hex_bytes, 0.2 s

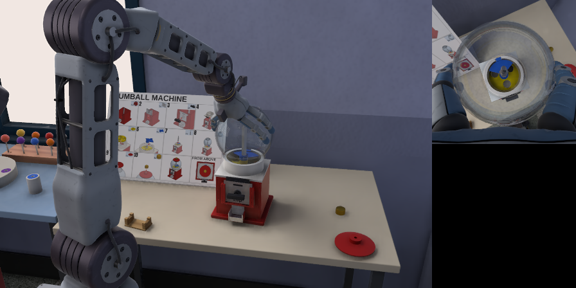R 70 463 1128, 33 83 45, 81 -1 -58, 126, tips 19 -83 140, 18 83 140, -18 84 140, -18 -84 139. Base. Camera 728, -1 41 91, 100 1 0

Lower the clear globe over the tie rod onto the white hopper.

78D8008AB800800800000800800800800800800800800800800800800800800800
